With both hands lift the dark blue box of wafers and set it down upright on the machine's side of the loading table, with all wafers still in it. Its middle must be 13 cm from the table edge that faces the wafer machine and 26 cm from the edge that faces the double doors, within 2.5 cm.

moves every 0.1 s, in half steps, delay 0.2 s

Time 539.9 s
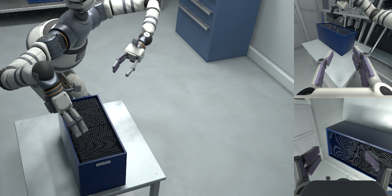C537 R455713473543588477451543576120e385697526 L486722587456528415410489543056e520684701

R514518421479488533500 L438522416505498487500
R514518428480490531500 L446520423504498488500
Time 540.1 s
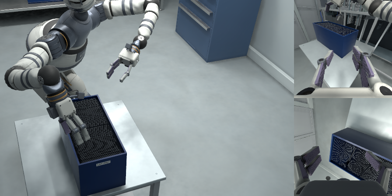C537 R456714466534591474443541571120e393695524 L480725578457531416410493544056e520684691

R512518439480492528500 L454516435502498489500
R508512458485494520500 L468512456502498492500
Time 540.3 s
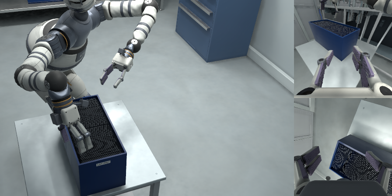C537 R457716458525592470435538566120e403692523 L474727569458535416410496543056e518684681

hold
L497500495
